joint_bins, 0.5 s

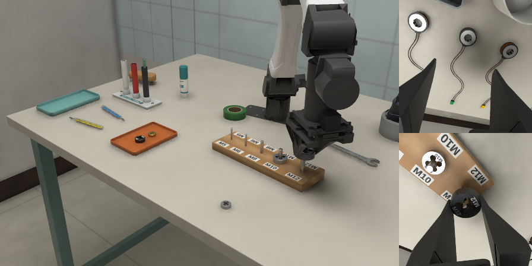R joints 35 18 96 65 89 -10, 318 -129 69, 1 2 -100, -71 71 1, 37. L joints 2 25 75 80 91 1, 397 294 115, -1 3 -100, 2 100 3, 75. Camera 1066 113 491, -75 -49 -45, -54 84 -2

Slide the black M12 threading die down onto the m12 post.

128 128 128 127 132 129 111 128 128 128 128 128 128 255
